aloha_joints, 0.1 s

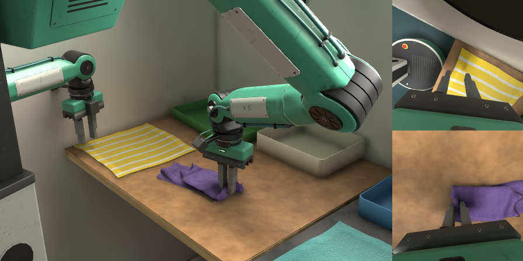R joints 32 35 -81 95 -141 71 -115, 405 -154 19, -1 0 -100, -1 100 0, 12. L joints -13 12 -4 106 11 -91 99, 374 292 49, 1 -1 -100, 100 4 1, 34. Torso joints 821. Base. Camera -484 -729 639, 73 55 -41, 59 -81 -2
[-0.226, 0.216, -0.065, 1.848, 0.199, -1.590, 1.728, 0.31, 0.550, 0.607, -1.406, 1.666, -2.456, 1.242, -2.010, 0.11, 0.821, 0.000, 0.000, 0.000]

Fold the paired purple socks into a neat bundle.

[-0.225, 0.216, -0.065, 1.849, 0.200, -1.591, 1.728, 0.31, 0.549, 0.596, -1.410, 1.661, -2.460, 1.245, -2.003, 0.06, 0.821, 0.000, 0.000, 0.000]
